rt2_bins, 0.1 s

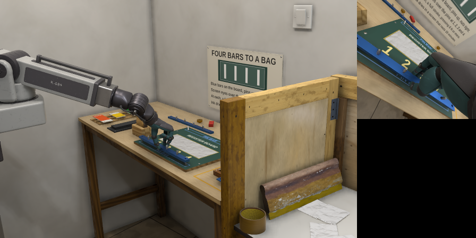R 527 -309 44, -2 1 -100, 100 0 -2, 16, tips 15 30 122, 23 61 123, 6 62 122, -8 28 64, -17 31 56. Base. Camera -300 -1673 645, 53 79 -29, 82 -57 -4

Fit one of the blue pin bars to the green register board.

0 128 128 127 128 128 128 250 128 128 128 128 128 128 128 128 128 128 128 128 128 128 128 128 128 128
